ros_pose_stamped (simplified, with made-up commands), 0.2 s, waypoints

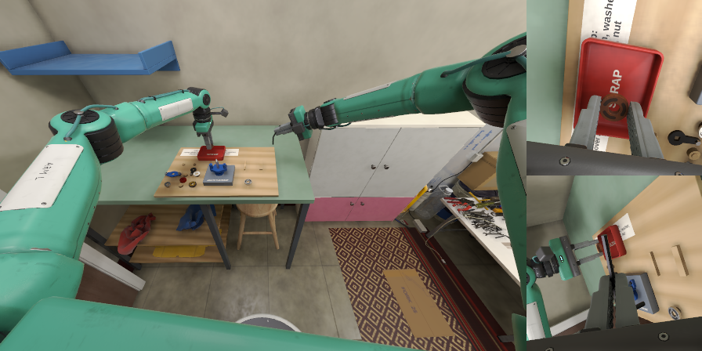R 761 20 178, 21 84 -50, -11 -48 -87, 4. L 788 330 74, 0 -1 -100, -99 -12 0, 29. Camera 139 10 536, 71 8 -70, 11 -99 0
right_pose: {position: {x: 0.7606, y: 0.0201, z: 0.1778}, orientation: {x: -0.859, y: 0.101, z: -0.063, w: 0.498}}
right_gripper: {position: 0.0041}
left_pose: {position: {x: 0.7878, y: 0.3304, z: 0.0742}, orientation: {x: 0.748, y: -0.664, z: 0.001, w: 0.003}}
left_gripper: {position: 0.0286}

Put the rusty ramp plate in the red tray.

right_pose: {position: {x: 0.7609, y: 0.0197, z: 0.1776}, orientation: {x: -0.859, y: 0.101, z: -0.062, w: 0.498}}
right_gripper: {position: 0.0000}
left_pose: {position: {x: 0.7882, y: 0.3296, z: 0.0741}, orientation: {x: 0.750, y: -0.661, z: 0.000, w: 0.002}}
left_gripper: {position: 0.0196}
